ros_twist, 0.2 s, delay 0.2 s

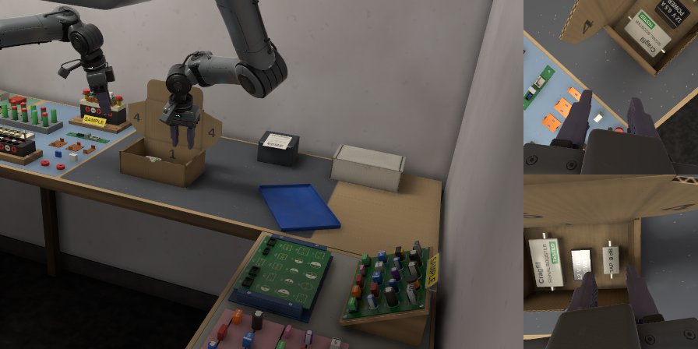R 402 -46 117, 22 3 -97, 13 -99 0, 37. L 379 198 193, 23 -11 -97, -84 -52 -15, 45. Base. Camera -976 -685 736, 87 25 -42, 31 -95 9

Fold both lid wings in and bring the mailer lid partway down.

right_twist: {linear: {x: 0.022, y: -0.119, z: 0.124}, angular: {x: -0.12, y: 0.05, z: 1.70}}
right_gripper: {position: 0.045}
left_twist: {linear: {x: 0.088, y: -0.023, z: 0.034}, angular: {x: 0.07, y: 0.24, z: -0.73}}
left_gripper: {position: 0.045}
cmd_vel: {linear: {x: 0.000, y: 0.000}, angular: {z: 0.00}}
